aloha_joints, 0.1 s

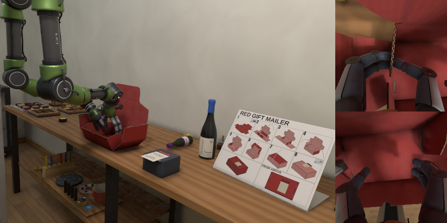R joints -20 -3 93 37 -70 96, 466 -26 80, 21 0 -98, 5 -100 1, 92, tips 0 -56 146, 12 53 146, -12 53 146. L joints -2 -8 87 48 -59 60, 503 133 42, 51 -2 -86, -4 -100 0, 0, tips 0 7 128, 12 -7 129, -12 -7 131. Torso joints 792. Base. Camera -256 -1222 463, 67 72 -19, 74 -67 7
[-0.042, -0.146, 1.523, 0.844, -1.035, 1.052, 0.00, 0.000, 0.007, 0.128, 0.012, -0.007, 0.129, -0.012, -0.007, 0.131, -0.348, -0.046, 1.615, 0.640, -1.219, 1.672, 0.73, 0.000, -0.056, 0.146, 0.012, 0.053, 0.146, -0.012, 0.053, 0.146, 0.792, 0.000, 0.000, 0.000]

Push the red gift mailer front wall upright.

[-0.040, -0.144, 1.508, 0.847, -1.035, 1.047, 0.00, 0.000, -0.003, 0.121, 0.012, 0.001, 0.126, -0.012, 0.003, 0.123, -0.413, -0.189, 1.853, 0.593, -1.227, 1.939, 0.57, 0.000, -0.045, 0.144, 0.012, 0.041, 0.142, -0.012, 0.041, 0.142, 0.792, 0.000, 0.000, -0.001]
